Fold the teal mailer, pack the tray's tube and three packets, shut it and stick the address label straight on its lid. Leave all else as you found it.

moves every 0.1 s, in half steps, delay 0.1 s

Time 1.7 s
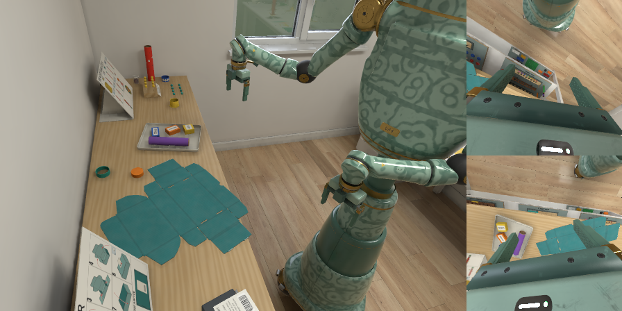C539 R513658560500600501560500420110e580618538 L600694418500600499559500420110e671631410

hold
B500498500
B502494498
B503488497
R498502502 B505482495
B506475494
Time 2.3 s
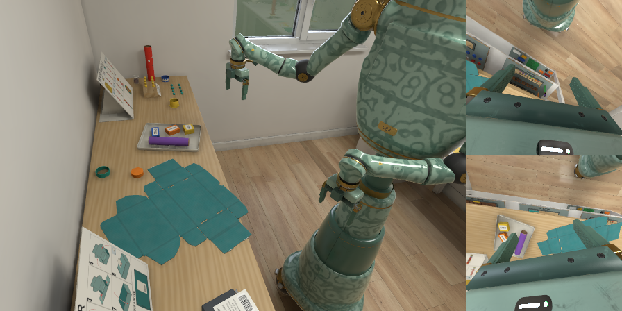C539 R511658563500600501559501419110e579618540 L598694420499600500559500419110e669631411

B508469492
B509464491
B510461489
B511457488
B512453488
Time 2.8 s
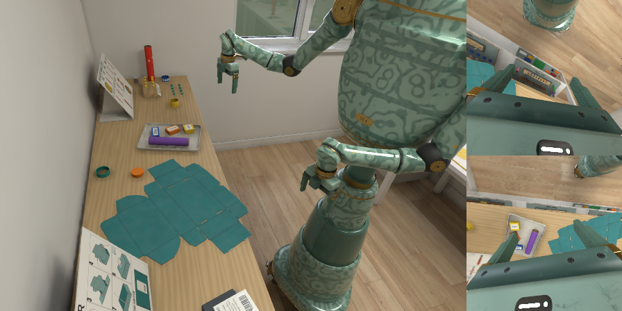C539 R500658579500600501557500418110e568618553 L582694434500600500556500417110e655631422

B512450487
B513448486
B513447486
B513447487
B513448487
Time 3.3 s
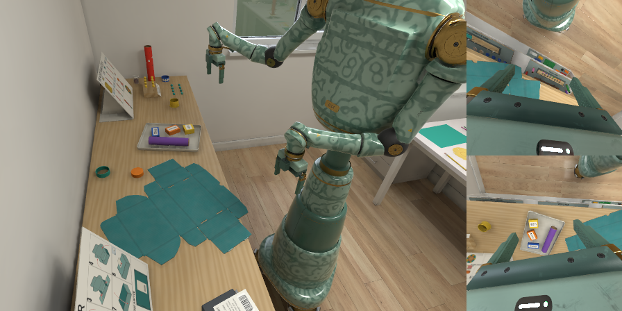C539 R484658605500600501553500415110e552618575 L559694456500600500552500415110e632631439

B513449487
B512451487
B511454488
B510457488
B510462490
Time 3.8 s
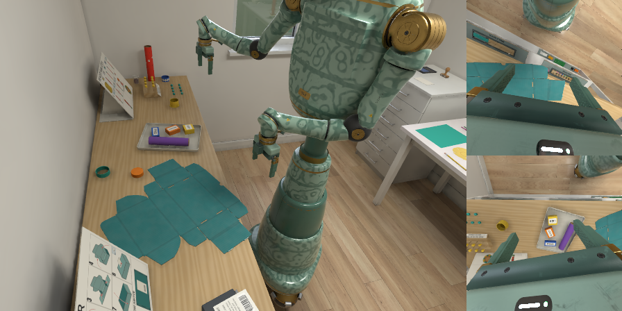C539 R471659629500600500549500413110e537618597 L539694477500600499548500412110e610631458

B509467491
B507472493
B505477494
B504484496
B503490497
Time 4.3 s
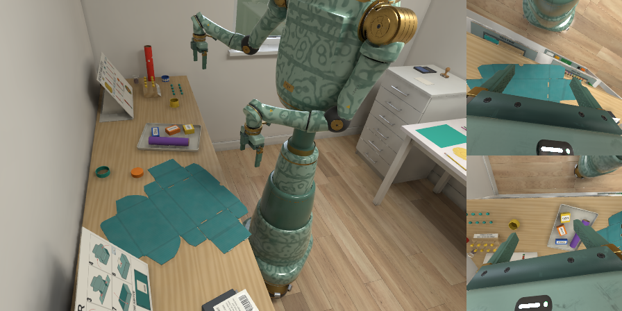C539 R463659644500600500546500411110e528618611 L527694490500600499546500411110e597631470

hold
hold
hold
hold
hold
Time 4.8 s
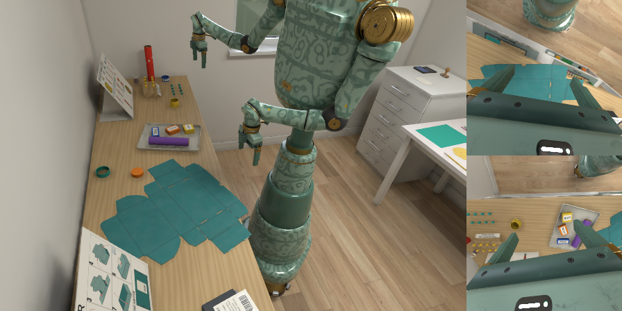C539 R463658646500600501546500411110e526618613 L526694491500600500545500411110e595631472

hold
hold
hold
hold
L496496499500502502500
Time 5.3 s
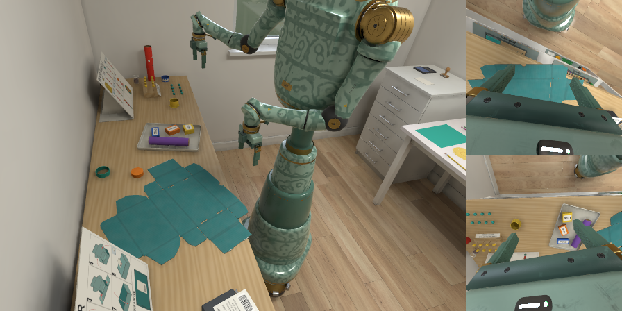C539 R463658646500600501546500411110e526618613 L526694492500600500545500411110e595631472

L483490494499506504500
L466480489497512508500e480496477
L451468483496518515500e472492464
L438458477495524519500e465486453
L429448474493530521500e455480444
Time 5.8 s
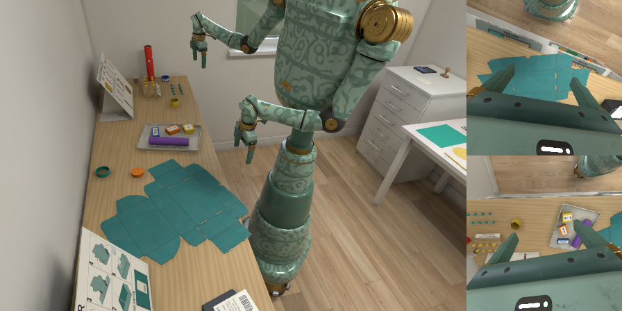C539 R463658646500600501546500411110e526618614 L518689489491600498536501407110e591630468

L425438471491536522500e448474435
L422430467487540522500e445464427
L423424461485544522500e442452420
L429420456481548521500e441440414
L436418449478550517500e443430411
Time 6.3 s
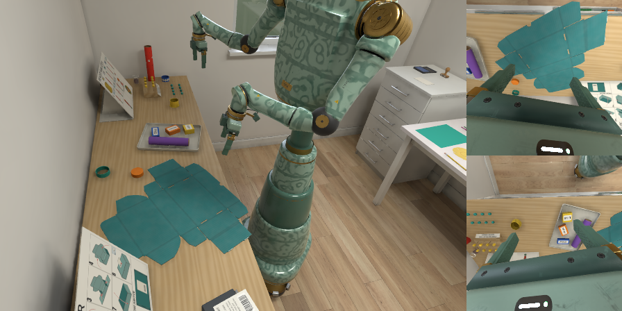C539 R463658646500600500546500411110e526617613 L498671481471595494501494400110e578622450

L445416441476548514500e447416411
L456418434473546510500e452404410
L467420426471544506500e461394413
L477422414470540502500e474388417
L488422407469536498500e485382423
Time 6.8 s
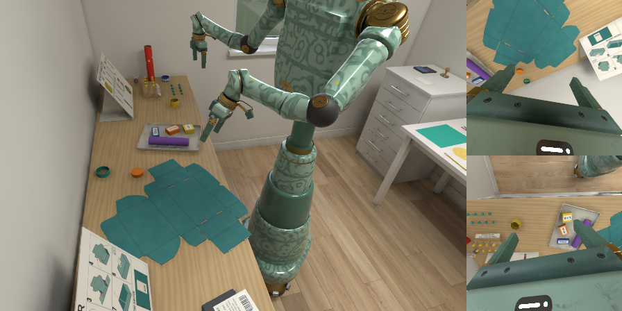C539 R463658646500600500546500411110e526618613 L486650465457589487462469413110e565599427

L498424401471532496500e496378432
L507426398473526494500e507380440
L515426399476518491500e517384449
L524428401480514491500e524394458
L527432409483510492500e531400465
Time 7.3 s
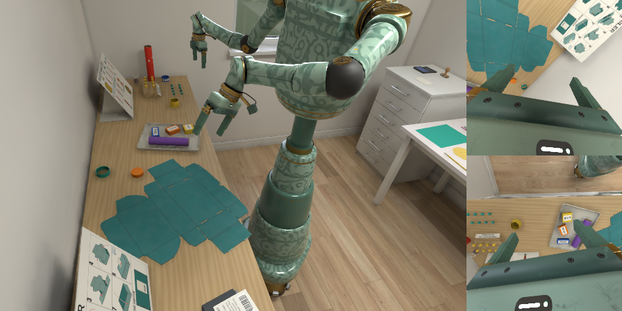C539 R463658646500600500546500411110e526618613 L487631439457587476441452434110e565569410

Re502500500 L530438417485508492500e536412472
L532444427489504492500e537426478
L531450437493502493500e540434482
L529458449495500495500e536444487
L526466460495500497500e529460492
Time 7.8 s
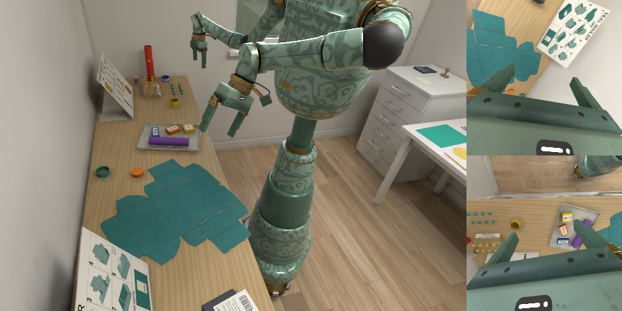C539 R463658646500600500546500411110e526618613 L495616420460586469435450443110e575547402

L520474471497500496500e521470495
L514484482e516484496
L507490491e506490499
hold
hold
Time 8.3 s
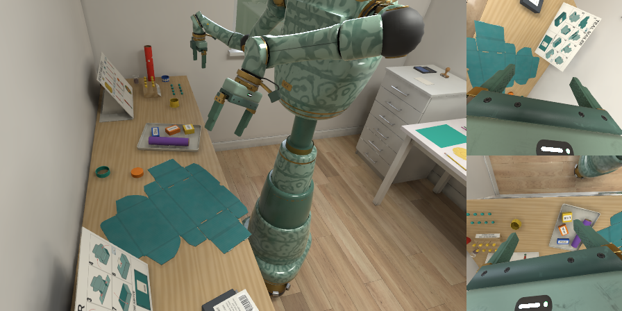C539 R463658646500600501546500411110e526618613 L499612414462587468434450444110e581540401

L500500500
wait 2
R500500500502498500500
R496504501508494499500
R492506501514490496500
R490508499519486495500
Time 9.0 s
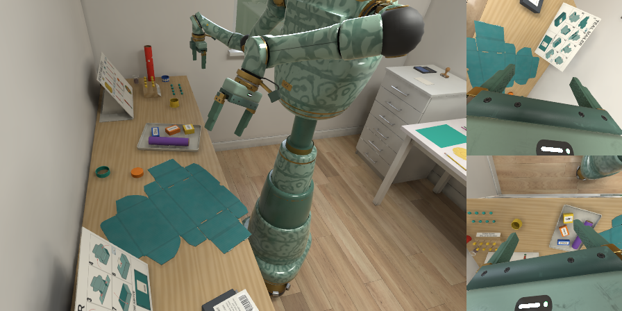C539 R462659646501600504548503412110e526618613 L499612414462587468434450444110e580540401

R484510498523480495500
R477510497530476496500e496504488
R469508494536470495500e496504488
R460504492542464496500e495506482
R449498483546458497500e493508477
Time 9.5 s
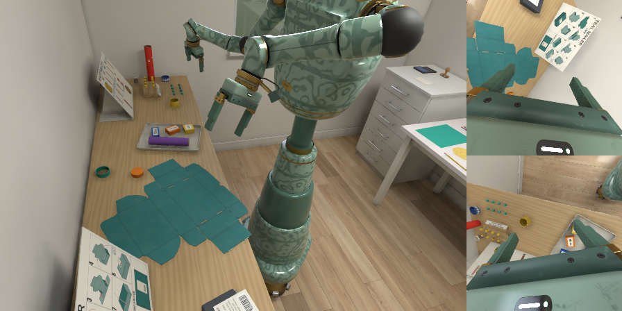C539 R456661645503595530566521428110e525618610 L499612414462587468434450444110e580540401

R437492471551452501500e494508475
R425486456553444502500e494508473
R414478436555438504500e494508471
R404470411556430508500e494508471
R393458378558422512500e493508469
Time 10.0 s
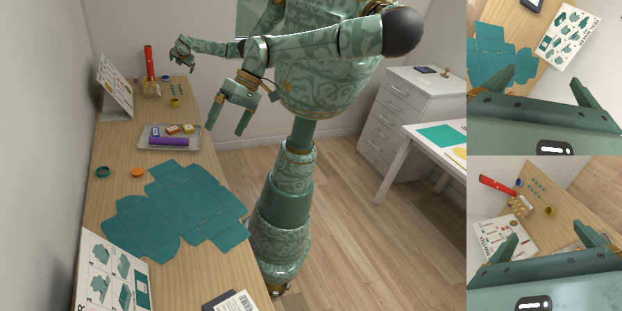C539 R437658634477571566588543483110e522620604 L499612414462587468434450444110e580540401

R384442343561412515500e489504465
R375420298567398516500e481500464
R375388254579386517500e468490464
R386354220596378520500
R412328204613382528500
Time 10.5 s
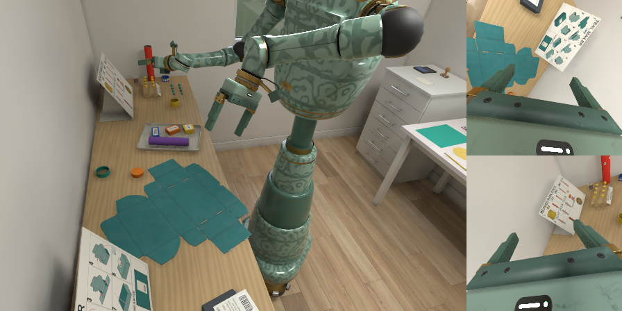C539 R406638584415525547553531579110e517620594 L499612414462587468434450444110e580540401

R450320202627392538500
R492324212637404551500
R533340230643414566500
R566372258643426582500
R588408287641434595500e441432486
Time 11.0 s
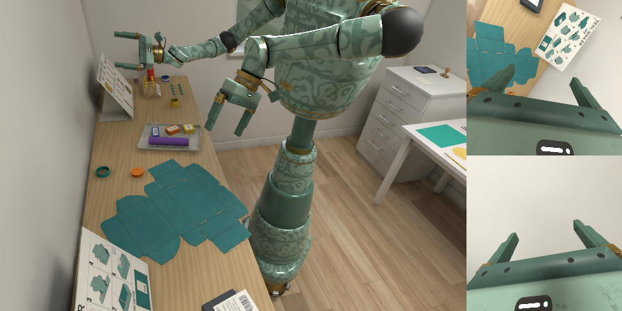C539 R401596510410480461486427567110e500608586 L499612414462587468434450444110e580540401

R600448324638440601500e448430489
R603486362631444608500
R595516403623446611500e457424498
R576542442617448610500e462422500
R556554482608448605500e468426505
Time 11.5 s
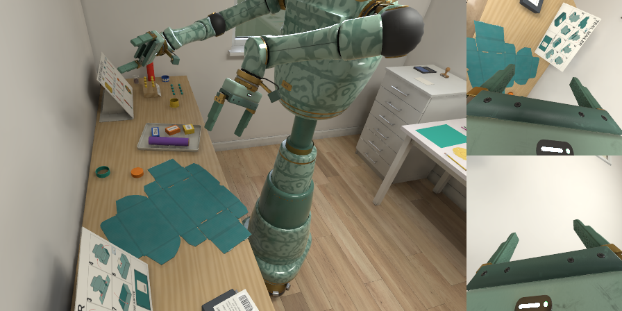C539 R424591472459503409561427470110e487590583 L499612414462587468434450444110e580540401

R534562513601448598500e475430506
R512562541596448591500e479430505
R495558559591450582500e482432505
R481550576585454572500e487440506
R472538585580458561500e491446507
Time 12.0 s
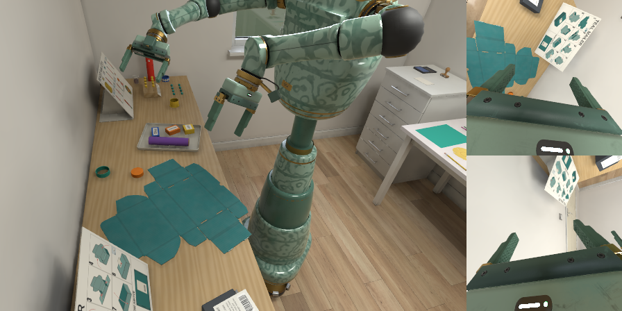C539 R429607480475557422596524487110e480572584 L499612414462587468434450444110e580540401

R468524588572462552500e493450507
R466516588565468543500e495456507
R467508580556472534500e497464505
R470500571548476525500e499468504
R476498558539482519500e501474506
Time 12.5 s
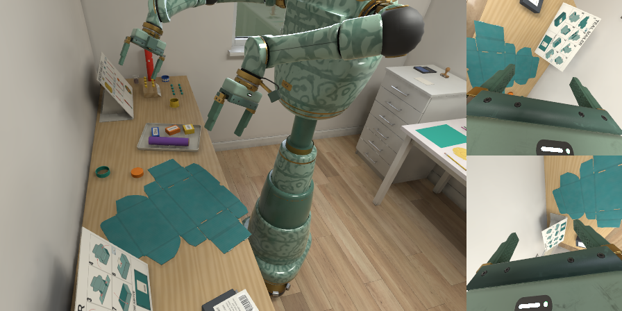C539 R421612502466582455575553540110e478560587 L499612414462587468434450444110e580540401

R482496543528488514500e501482504
R490496528518492510500e501488504
R496496515
hold
hold
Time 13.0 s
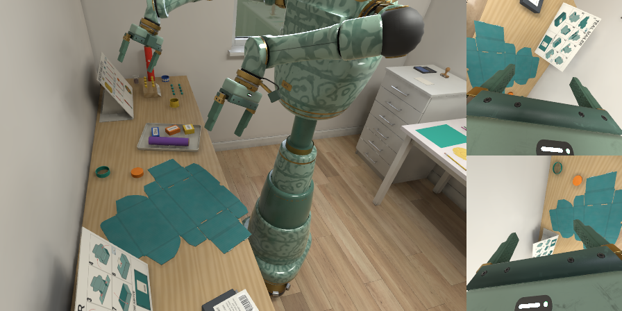C539 R417612510462586467566550556110e478556588 L499612414462587468434450444110e580540401

hold
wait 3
R502498500502500500500
hold
hold
hold
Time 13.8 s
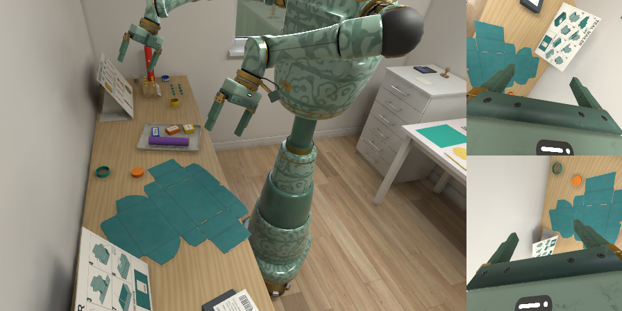C539 R417612510462587468566550556110e478555587 L499612414462587468434450444110e580540401

R502502502 L502502500
R502510502e501520504 L502508502e502518498
R500520502e501540504 L500520502e501536496
R500530500e500552502 L500532500e503550495
R500538500e500558502 L500538498e503556495
R502550500e500566502 L502548500e503564495
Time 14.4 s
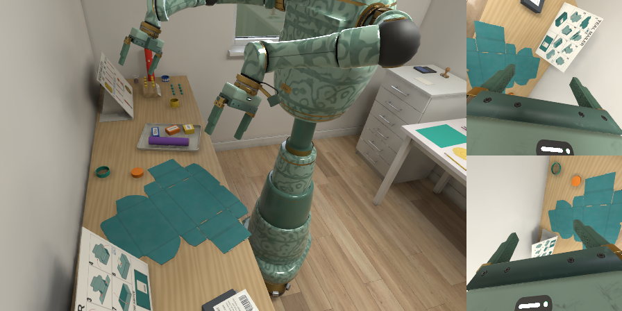C539 R417615510462587468566550556110e478562587 L499616414462587468434450444110e581546400

R500554500e500568502 L502554502e501568496
R500556500e500566500 L500558502e499568496
R500552500e500562500 L500554500e499564496
R502552500e500560502 L500550500e500560498
R502548500e500558502 L502548502e502558498
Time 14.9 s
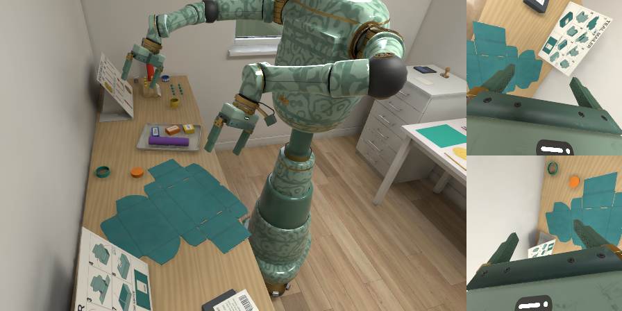C539 R417630510462587468566550556110e478579587 L499630414462587468434450444110e581563399

R500546502e500556502 L502546502e502556498
R500544502e500554502 L502544500e500554498
R500542500e500550502 L500540500e500550498
R502540500e498550500 L500542500e500550498
R502544500e498552500 L502544502e500554498
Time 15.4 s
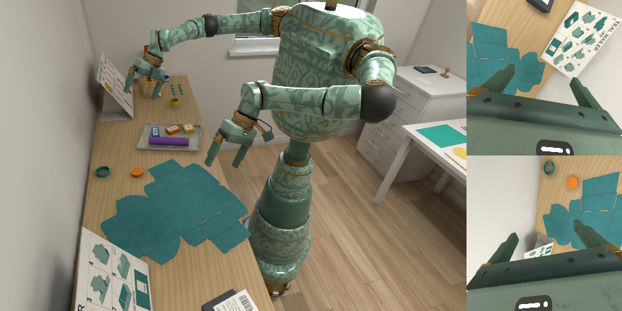C539 R417642510462587468566550556110e478594588 L499642414462587468434450444110e582577398

R500544500e498554502 L502544502e499556496
R500544500e498554500 L500544500e499556496
R500546500e498554502 L500546500e499556496
R502546500e498556502 L500548500e499558496
R502546500e498556502 L502546502e499558496
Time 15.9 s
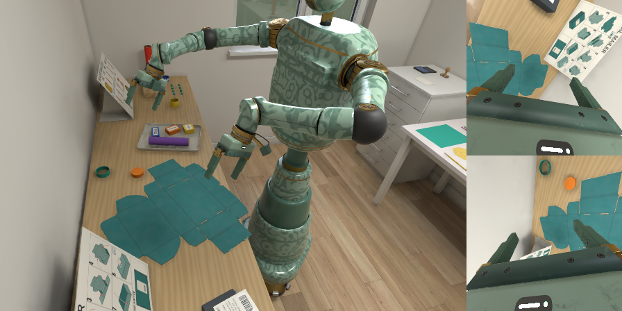C539 R417654510462587468566550556110e478608588 L499654414462587468434450444110e582592397

R500544500e498556502 L502544500e499556496
R500540502e498554502 L500540500e499554496
R502534502e496550503 L500536502e499552496
R502524500e496542503 L500524502e499546496
R500514500e498530500 L502514500e502532498
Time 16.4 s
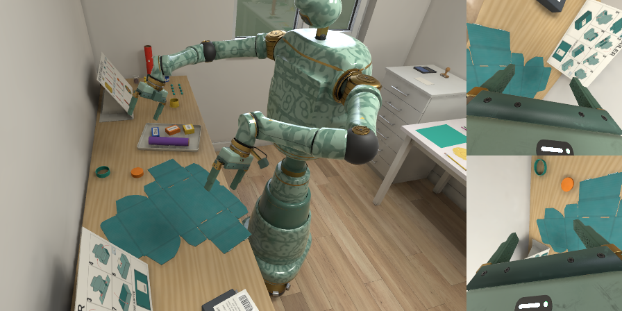C539 R418665510462587468566550556110e477622588 L499665414462587468434450444110e582606396

R500502500 Le504516497
hold
L502500502
hold
hold
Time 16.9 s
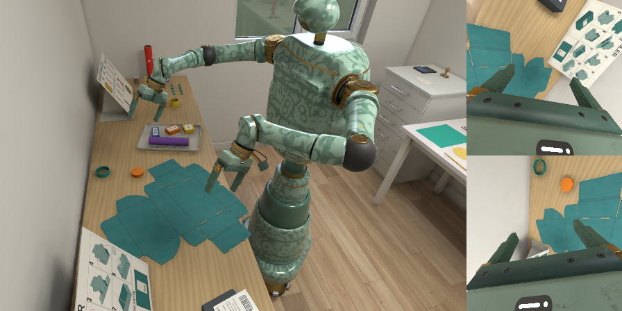C539 R418666510462587468566550556110e477625588 L499667414462587468434450444110e582610396

R500502500 L500502500
R502508500e500514500 L500508502e500514502
R502520502e500528500 L500520502e498530498
R502532500e498540500 L502532500e500542498
R498538500e496548501 L500538498e499550496
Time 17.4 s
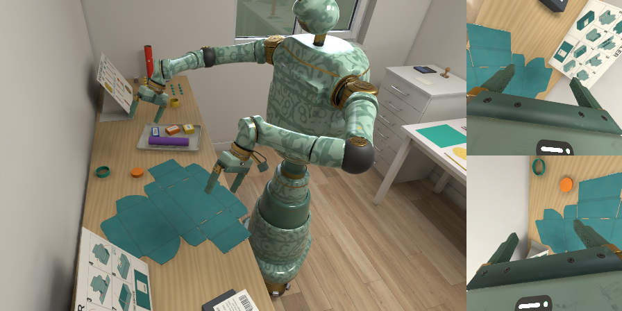C539 R418669510462587468566550557110e477628588 L499669414462587468434450444110e582613396

R500548500e496554501 L500548500e497558496
R500556502e496558503 L500556502e495562497
R500554500e496556503 L500554502e495558497
R500548500e494552503 L500546500500500500500e497554494
R500546500e494550503 L502546500e497554494
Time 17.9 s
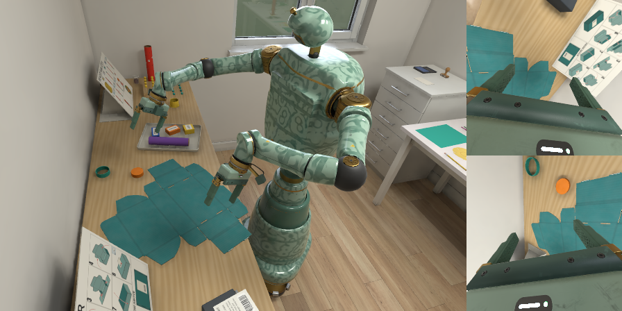C539 R417682510462587468566550557110e476642588 L499682414462587468434450444110e581628395

R500542500e494548503 L502544500e497550494
R500542500e494548503 L500542500e495548495
R500540502e492546503 L500538500e495548495
R502544502e492548503 L502544500500500498500e495550495
R502540500e492546503 L500542500e495548495
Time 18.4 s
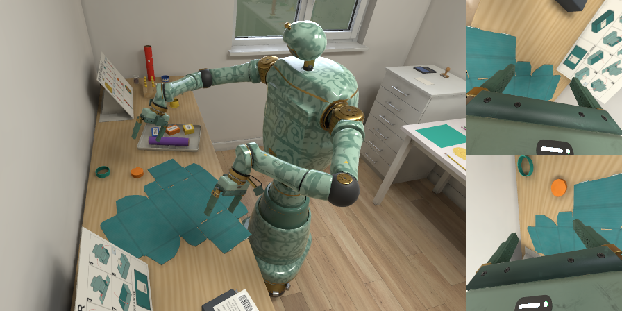C539 R417693510462587468566550556110e474655589 L499693414462587468434450444110e580641393

R500542500e492546501 L500542502e495548495
R500538500e492544501 L500540502e497546492
R500540500e492546503 L500540500e497546492
R500542500e492546503 L500540500e497546492
R500540500500500498500e490544503 L502538500e497546492
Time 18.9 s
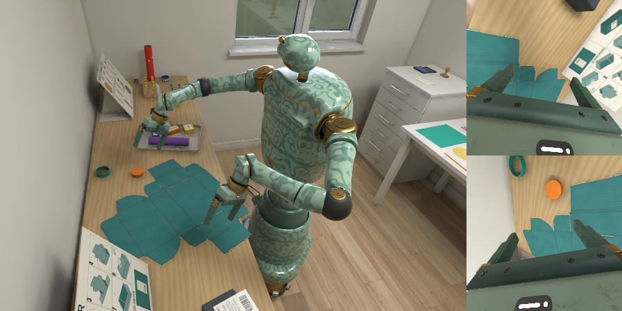C539 R417704510462587468566550556110e472667590 L499704414463587468434450444110e579654391

R500538502e490544503 L502538500e497546492
R502540502e491546505 L500540500e495548493
R502542500e491548505 L500542502e495550493
R500540500e491546505 L500542502e495550491
R502538500e491546505 L502538502e497548490
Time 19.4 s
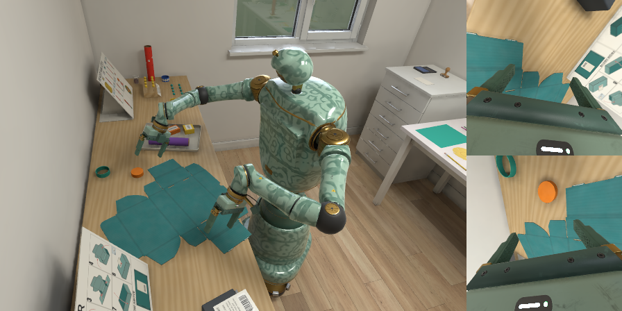C539 R417715510463587468566549556110e470679591 L499715414463587467434450444110e578666389

R502530502500500502500e489542506 L502530500e497544490
R502520502e491534505 L502520500500500502500e497536490
Re494518503 L500510500e497522494
Le502508498
L502498502
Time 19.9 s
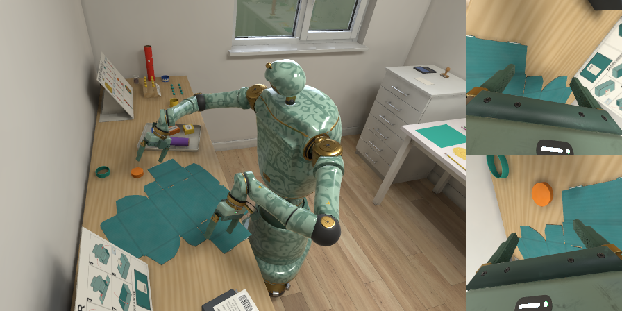C539 R417722510462587468566550556110e468688592 L499722414462587468434450444110e577676387

hold
hold
hold
R496520499498500500471 L496520499500500500471
R490540499498500500460 L490540497500500500460
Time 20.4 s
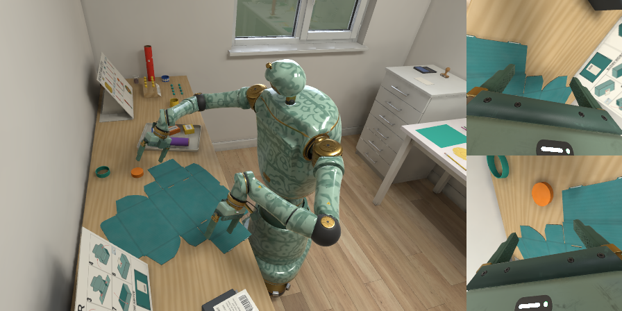C539 R417722510462587468566550556110e468688592 L499722414462587468434450444110e577676387

R486552498500502500460 L485550496500500500460
R484550498500502500460 L485548496500502500460
R486550498500502500464 L488548498500502500467
R488550500500500500470 L488548498500502500471
R488550500 L490546497
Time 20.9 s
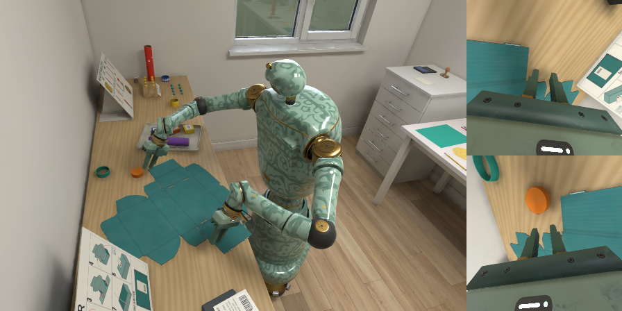C539 R414734510462587468567550555023e469693590 L496733413462587468434450444023e575682389

R490548501 L492546499
R496540501 L496540501
R505530503500502500500 L500530502
R520516511500508500500 L498516498500506500500
R535506517500512500500 L493514495500512500500
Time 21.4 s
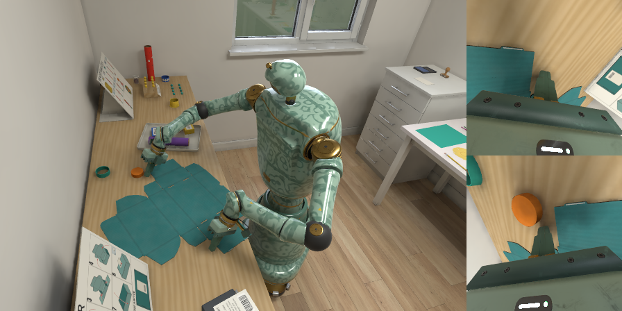C539 R412745510462587468567550555000e471698589 L493743413461586468434450445000e574687391

R543508520500514500500 L486514490500514500500
R546508522500514498500 L482514486500516500500
R545508520502516498500 L477514483500516500500
R543508520502516498500 L475514481500516500500
R543508520501516496500 L475514481500516500500
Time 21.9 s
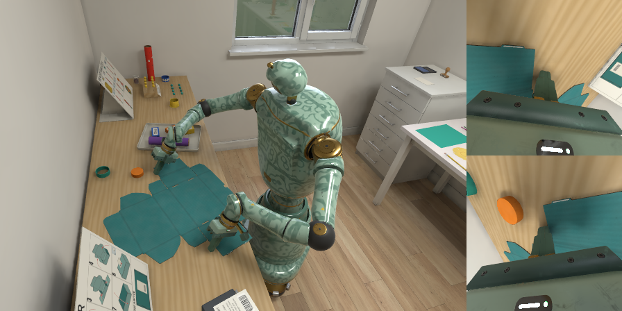C539 R423745515457586472572551546000e473698596 L492743412458587473427450453000e576687390

R544508522501514496500 L475514481500514502500
R543508520502514498500 L473514482500514502500
R543508520500516498500 L473514482498514502500
R546508522499516496500 L473514482499516504500
R544510522501516496500 L473514482499516504500
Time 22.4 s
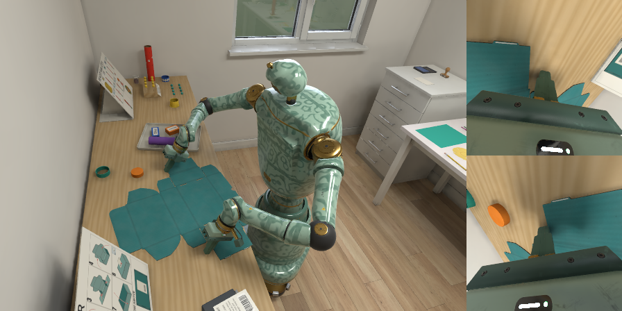C539 R434745520453586478578551536000e476699602 L488743410456587479421451463000e576686390

R543510520501514496500 L475514483498516502500
R543510520502514498500 L475514483500516502500
R546510522502516498500 L475514483500516502500
R543508520501516496500 L475514483498514502500
R528508512 L480514487
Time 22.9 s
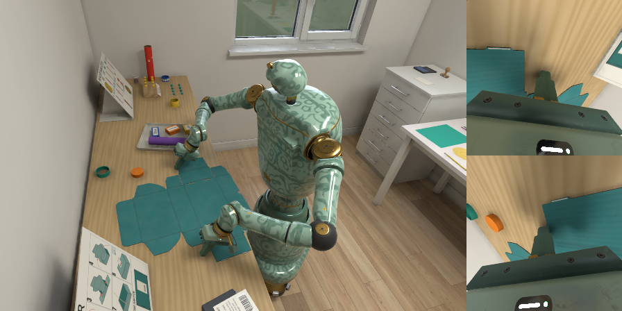C539 R445745526451586484582552525000e479699606 L485743407453587486417451474000e577686389

R509510505
hold
hold
R492472499501492496510 L516476516505486503510
R479438495503484493530 L542444540509470505518
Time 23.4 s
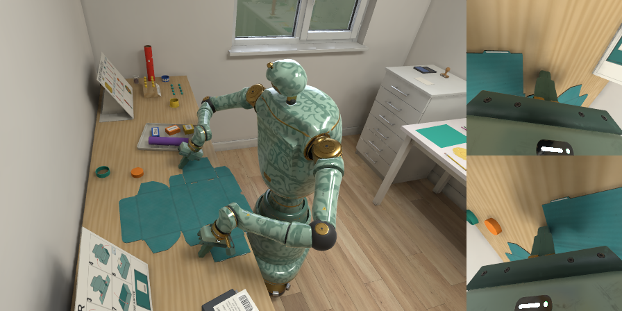C539 R449745527451586486583551523000e479700606 L484743406453587487416451477000e576686389

R462428473506484487500 L543442575518456510500
R454446450509486480527 L530466593526446512514
R444462433513486478500 L513488601532442513500
R441468430513488478526 L509494602534440513515e448514520
R443468431511490478500 L511494605534440513500
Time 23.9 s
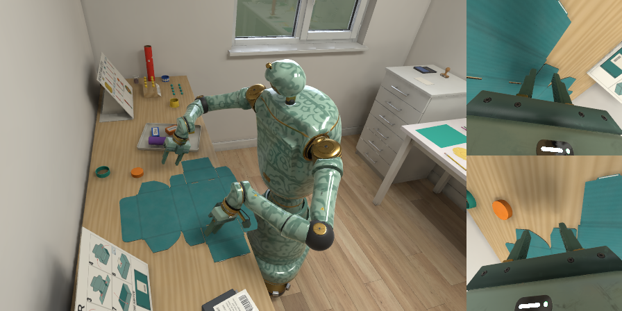C539 R437731516467593487586536537071e471693595 L491734427451586484441454434045e575685390

R444468433511490478526 L513492605534442513514
R442468432511488478500 L511496603534442513500
R446470435511490480500 L509496602534440513514
R468482460506494489500 L511494603534440513500
R488492486 L511494605532440513513
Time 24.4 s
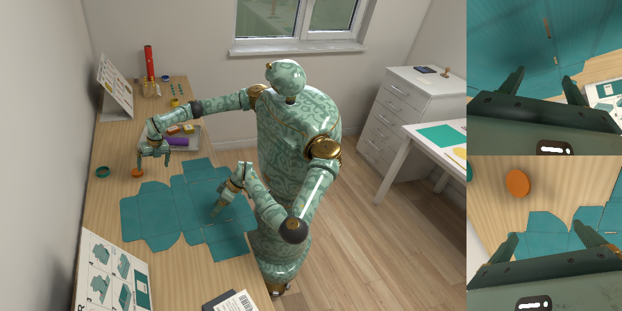C539 R423723499487599495587514548110e464684566 L494733454449585483489475404075e558691399

R498500502500500502500 L512500609532442513500
L511508616530448512500
L509530618521464507500
L508548612511482504500
L506548572
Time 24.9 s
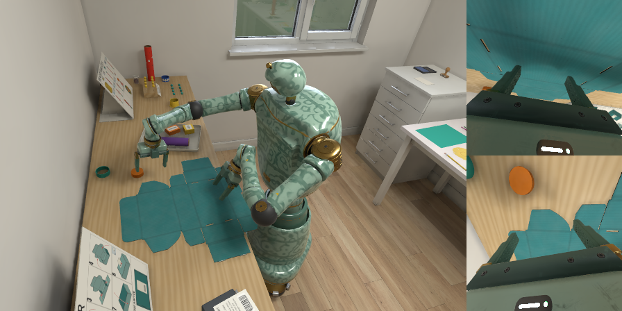C539 R422723499487599495586513549110e464683563 L496736483449584482531499405088e538697419

L504536528502498502503
L502528502
L502522498
L502520498
hold
